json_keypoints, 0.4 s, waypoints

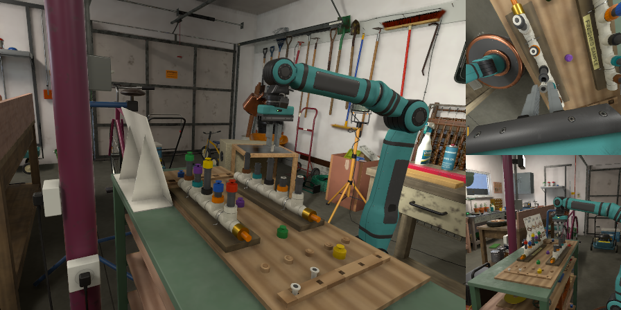R 510 -142 224, 0 1 -100, 97 -24 0, 17. Camera 1126 525 376, -55 -80 -22, -83 55 6
{"arm": {"points": [509.7, -142.9, 343.8, 491.9, -137.8, 223.8, 527.7, -146.6, 223.7]}}

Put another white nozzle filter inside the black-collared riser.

{"arm": {"points": [510.1, -143.7, 340.1, 493.6, -139.8, 220.1, 526.5, -147.9, 220.1]}}
